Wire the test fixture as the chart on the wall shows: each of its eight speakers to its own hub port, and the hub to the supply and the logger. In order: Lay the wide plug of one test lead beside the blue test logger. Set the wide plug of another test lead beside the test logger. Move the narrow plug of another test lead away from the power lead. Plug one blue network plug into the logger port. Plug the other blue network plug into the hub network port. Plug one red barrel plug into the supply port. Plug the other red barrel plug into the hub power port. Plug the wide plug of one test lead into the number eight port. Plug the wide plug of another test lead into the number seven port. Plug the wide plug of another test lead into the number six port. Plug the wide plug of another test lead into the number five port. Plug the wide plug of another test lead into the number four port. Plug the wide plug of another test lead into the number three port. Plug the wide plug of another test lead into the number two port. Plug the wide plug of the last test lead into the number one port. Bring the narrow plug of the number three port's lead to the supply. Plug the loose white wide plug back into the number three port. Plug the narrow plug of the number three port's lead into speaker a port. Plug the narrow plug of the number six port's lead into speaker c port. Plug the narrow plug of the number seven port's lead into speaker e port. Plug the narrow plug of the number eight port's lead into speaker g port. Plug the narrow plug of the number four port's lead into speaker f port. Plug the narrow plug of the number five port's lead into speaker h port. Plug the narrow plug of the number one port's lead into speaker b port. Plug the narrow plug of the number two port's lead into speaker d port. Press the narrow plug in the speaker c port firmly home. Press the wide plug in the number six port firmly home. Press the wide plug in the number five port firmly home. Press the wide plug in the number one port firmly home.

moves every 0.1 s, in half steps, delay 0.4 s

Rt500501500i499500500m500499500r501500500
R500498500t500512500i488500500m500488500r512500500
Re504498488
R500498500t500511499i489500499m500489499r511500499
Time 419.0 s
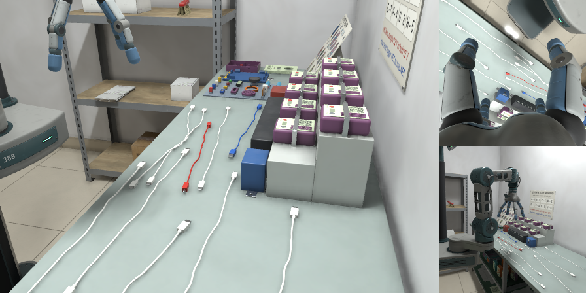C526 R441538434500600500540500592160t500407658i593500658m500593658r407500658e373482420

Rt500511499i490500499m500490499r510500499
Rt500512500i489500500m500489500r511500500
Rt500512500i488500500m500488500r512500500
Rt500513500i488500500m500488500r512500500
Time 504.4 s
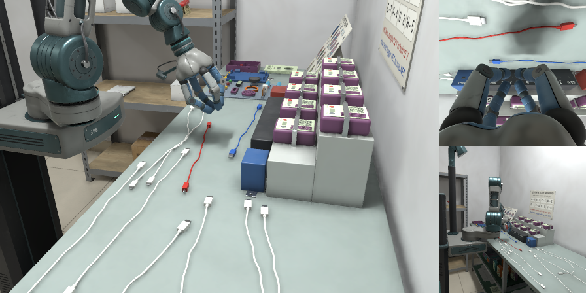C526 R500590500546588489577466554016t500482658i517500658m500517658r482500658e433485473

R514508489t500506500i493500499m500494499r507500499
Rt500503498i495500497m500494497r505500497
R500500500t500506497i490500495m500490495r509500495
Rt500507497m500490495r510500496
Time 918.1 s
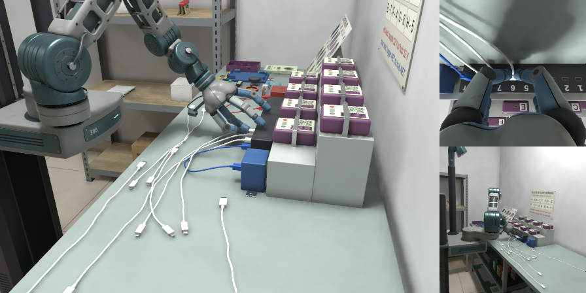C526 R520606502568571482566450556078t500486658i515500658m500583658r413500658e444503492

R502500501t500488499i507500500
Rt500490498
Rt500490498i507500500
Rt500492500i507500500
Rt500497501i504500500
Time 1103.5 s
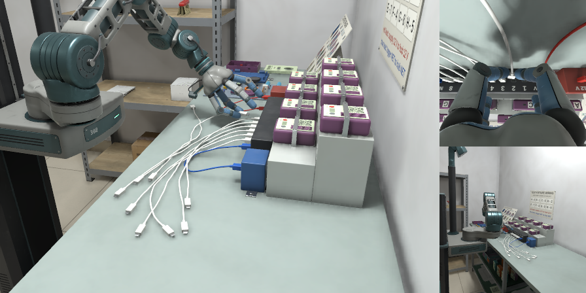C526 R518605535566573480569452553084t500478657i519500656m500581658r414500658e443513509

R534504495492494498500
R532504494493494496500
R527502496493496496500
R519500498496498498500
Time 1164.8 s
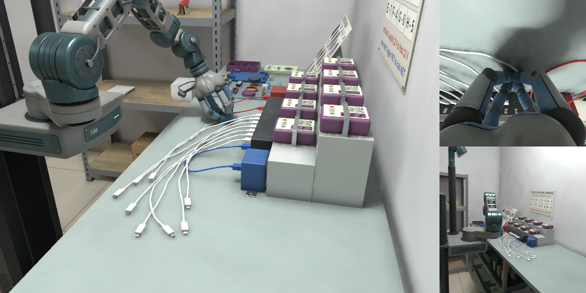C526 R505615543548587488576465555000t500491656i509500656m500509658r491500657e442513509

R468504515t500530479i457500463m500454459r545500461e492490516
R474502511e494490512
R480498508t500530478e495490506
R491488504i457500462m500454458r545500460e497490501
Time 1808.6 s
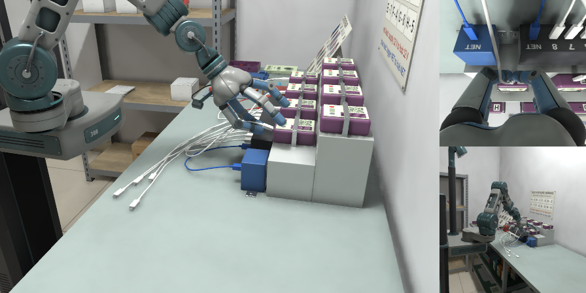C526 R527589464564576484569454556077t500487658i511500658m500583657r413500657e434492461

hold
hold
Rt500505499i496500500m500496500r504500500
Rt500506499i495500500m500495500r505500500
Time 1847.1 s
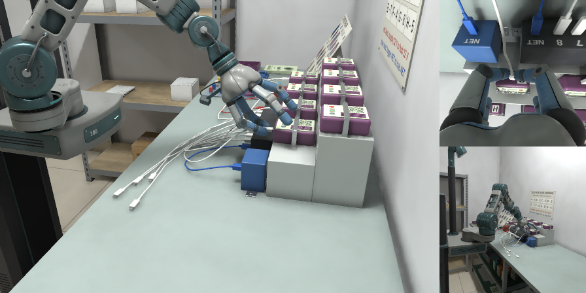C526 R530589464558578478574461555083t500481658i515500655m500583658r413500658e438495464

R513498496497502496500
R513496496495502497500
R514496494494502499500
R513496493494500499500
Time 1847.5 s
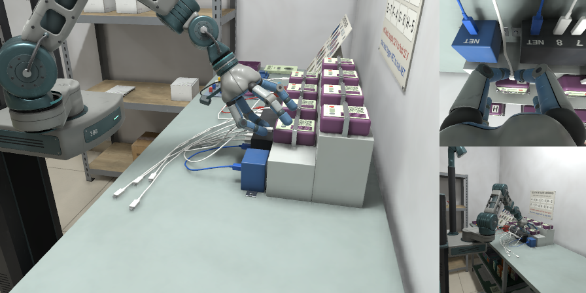C526 R530589464558578477574461555083t500481658i515500655m500583658r413500658e438496464

R513498493495500497500
hold
hold
hold
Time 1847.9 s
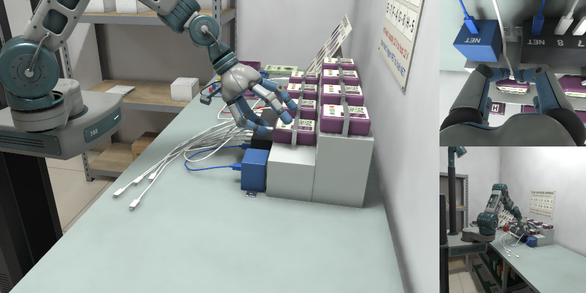C526 R530589464557578474575464556083t500481658i515500655m500583658r413500658e439496466

R513498493499500497500
R513498493496498498500
R513498493495496497500
R513498493495496497500
R513498491496496498500
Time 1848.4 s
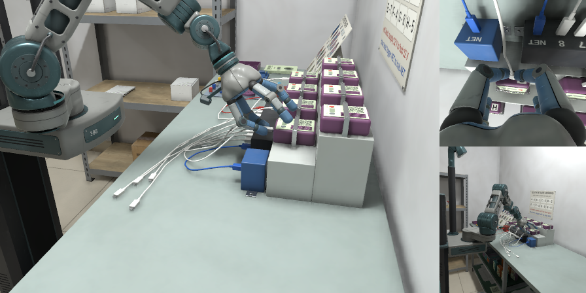C526 R530589464557578473574465557083t500481658i515500655m500583658r413500658e439496466

R513498491496496498500
hold
hold
hold
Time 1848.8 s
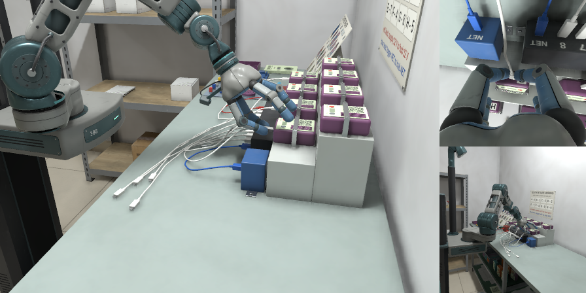C526 R530589464557577473573467560083t500481658i515500655m500583658r413500658e439496466

hold
R514498494499500497500
R515498492
hold
R513500493
R512498495500500496500
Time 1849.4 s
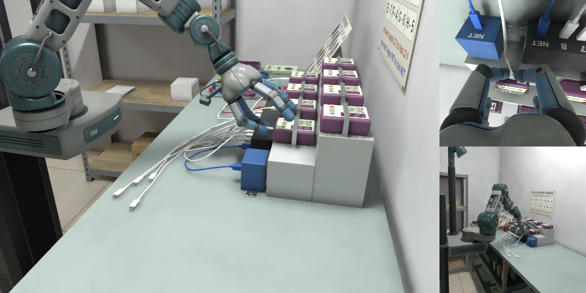C526 R530589464557577473572468562083t500481658i515500655m500583658r413500658e439496466

hold
hold
R513498493
hold
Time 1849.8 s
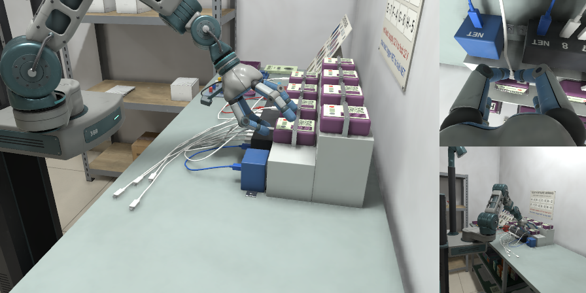C526 R531589464557577473572468562083t500481658i515500655m500583658r413500658e440496466

hold
hold
hold
hold
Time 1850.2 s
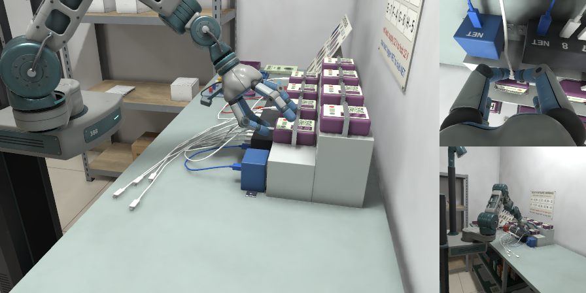C526 R531589464558577474571468562083t500481658i515500655m500583658r413500658e440496466

hold
R510498494
R509498496
R506498496
R505498498
R504500497
R503500499
R501500498
hold
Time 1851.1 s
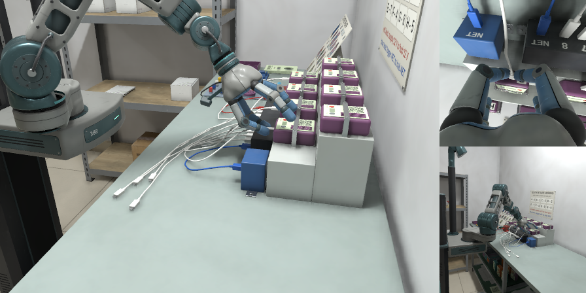C526 R531589464558577473571467562083t500481658i515500655m500583658r413500658e439496466

hold
Rt500490499i508500499
Rt500489497
Rt500489496
Rt500490499i507500499
Rt500498502i510500501
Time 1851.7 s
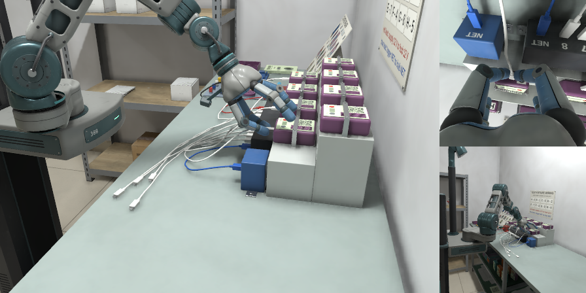C526 R531589464559576473571467562083t500480658i515500655m500583658r413500658e439496466

R499500502t500502503i506500503
Rt500505502
Ri500500503
hold
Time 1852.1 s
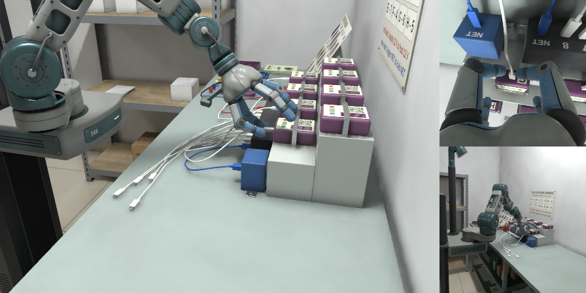C526 R531589464559576473571467562096t500468654i523500653m500583658r413500658e439496466

hold
hold
R498494499
R497488501
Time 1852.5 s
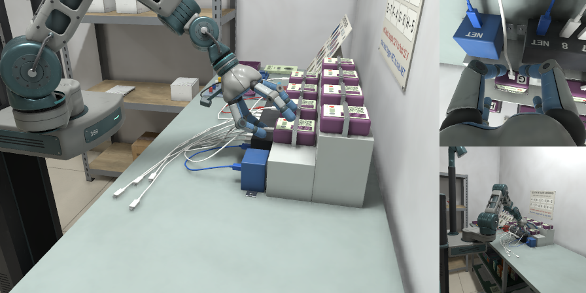C526 R531589464559576473571467562092t500471657i529500657m500583658r413500658e439496466

R495480502502500505500
R493474501508502511500
R494468499515504519500
R496464498521504529500
R498464499525502535500
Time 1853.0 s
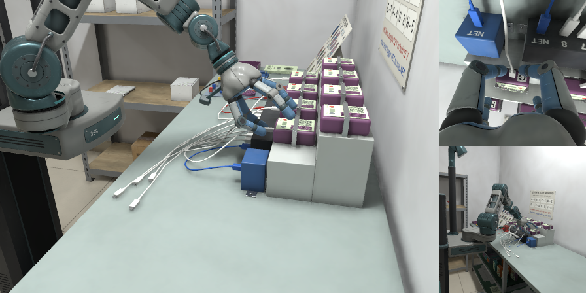C526 R530587464559577473571467562092t500471657i529500657m500583658r413500658e438495466

R499468497525502535500
R499476497519502525500
R501484498513500518500
R500492500
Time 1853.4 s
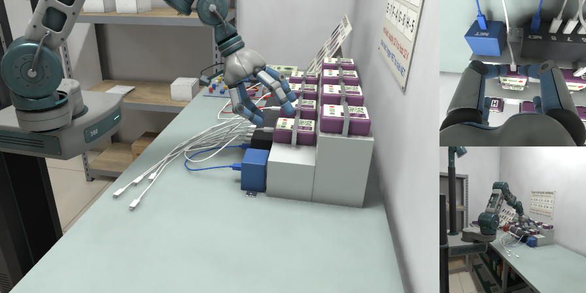C526 R528580464542590484579473556092t500471657i529500657m500583658r413500658e438492460

R501498498
hold
hold
R487500495500504500500t500505500i495500500m500495500r505500500
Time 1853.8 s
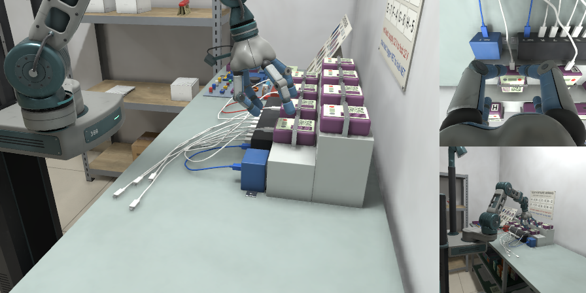C526 R528576464529596493582479553092t500471657i529500657m500583658r413500658e441493458

R469500491500508500500m500488500r511500500
R447500484501516498500t500505500i495500500m500489500r511500500
R434500480499522497500i497500500m500489500r510500500
R429500477499528497500m500489500r510500500
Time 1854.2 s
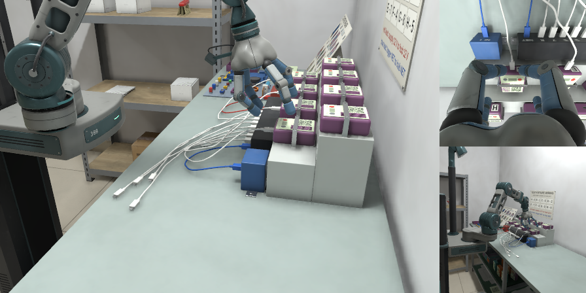C526 R528576464528596493582479553092t500472657i529500657m500583658r413500658e442493458

R430500478498532499500m500489500r511500500e446488495
R434502480498536499500m500489500r510500500e452494498
R436502481498538499500m500489500r510500500
R436502481498538499500m500488500r511500500
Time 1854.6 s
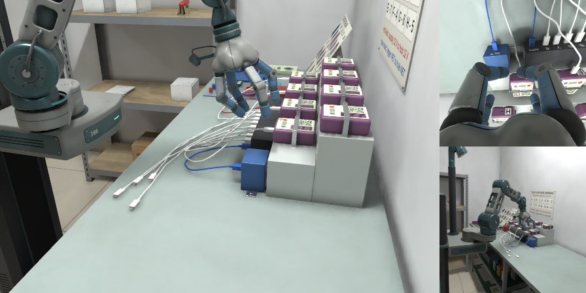C526 R516576460529595489588478542073t500477657i523500657m500569658r426500658e433489456

R438502482498536499500m500488500r511500500
R438502482498536499500m500488500r511500500
R438502482498536499500m500487499r512500499
R438502482498536499500m500487499r513500499
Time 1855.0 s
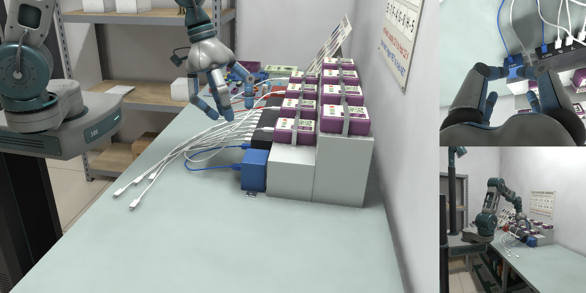C526 R502577456527594481596476517059t500477657i523500657m500556658r439500658e421487455

R438502482497538501500m500487500r513500500
R437502479497538501500m500488500r512500500
R438504480496536500500m500488500r512500500
R438502480496536500500m500495500r512500500
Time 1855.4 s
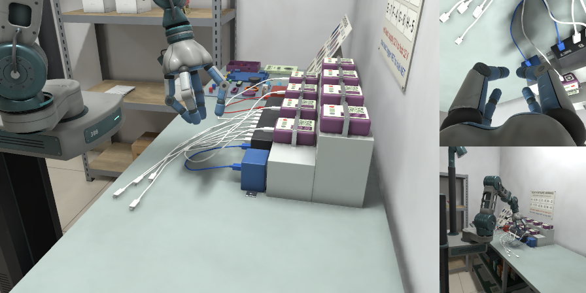C526 R488577451522594473596475491044t500477657i523500657m500541657r453500658e413485454

R438502482497536501500m500495500r512500500
R438502482497538501500t500503499i496500499m500497499r502500499
R438504480497538501500t500507497i490500496m500490496r506500496
R440512481497536501500t500499500i501500500m500498500r503500500
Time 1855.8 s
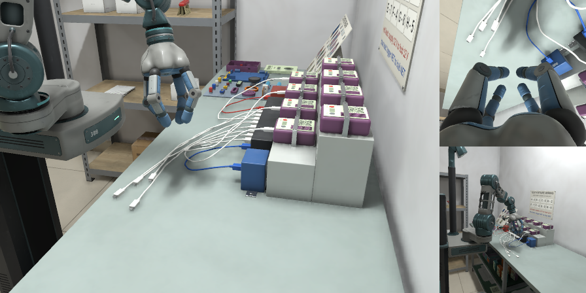C526 R474578447514593466590473466030t500477657i523500657m500526657r468500658e406484453

R443526480497536501500t500497501
R448548483497536501500i505500502
R454568485497536501500
R459580488497532501500
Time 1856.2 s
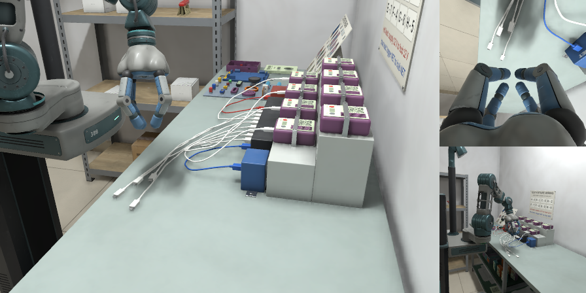C526 R461578443505592461577472443019t500482656i517500655m500520656r476500656e401484452

R463578488497530501500
R473560491499522502500
R482538495500514500500
R490518497
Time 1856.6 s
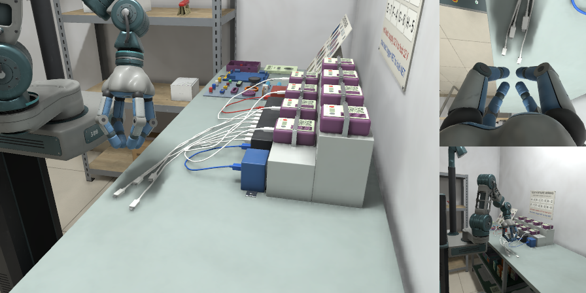C526 R449592439493591459557470424025t500478657i522500657m500522657r477500657e403485455

hold
hold
hold
R501506498503504504500
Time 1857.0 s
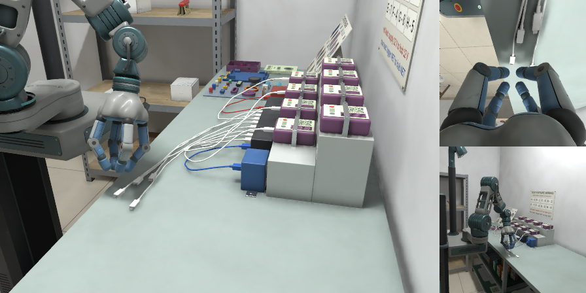C526 R444601437487590459548470418025t500478657i522500657m500522657r477500657e409487457

R502514496504508506500
R501524494503510511500
R501532494504512513500
R501536494505510512500
R500534496504506506500
